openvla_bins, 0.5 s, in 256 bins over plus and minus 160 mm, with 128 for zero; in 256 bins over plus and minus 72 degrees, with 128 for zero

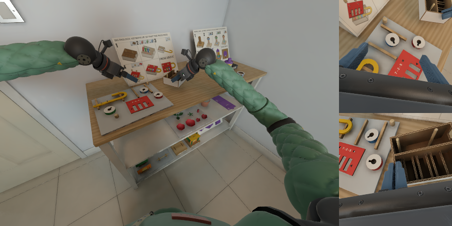R 26 -193 657, -65 23 72, 49 -60 63, 3. L -215 -186 577, 42 12 90, 80 41 -44, 110. Base. Camera 412, 0 -72 -69

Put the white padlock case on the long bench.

128 143 142 128 128 128 0 128 128 128 128 128 128 255 128 128 128
